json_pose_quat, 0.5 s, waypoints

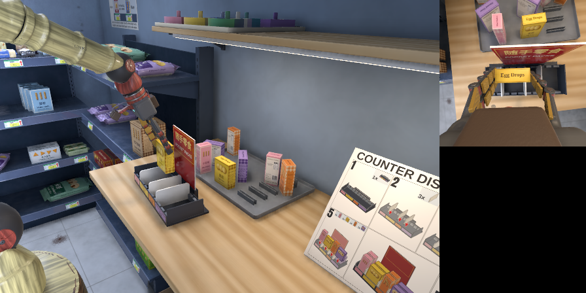R 530 81 170, 40 -8 -91, -20 -98 0, 78. Base. Camera 22 -723 565, 63 67 -39, 73 -68 2
{"arm": {"position": [0.530, 0.081, 0.170], "rotation": [0.019, 0.973, -0.099, 0.206], "gripper": 0.078}, "base": [0.000, 0.000, 0.000]}

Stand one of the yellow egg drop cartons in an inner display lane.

{"arm": {"position": [0.530, 0.081, 0.140], "rotation": [0.019, 0.972, -0.099, 0.212], "gripper": 0.071}}
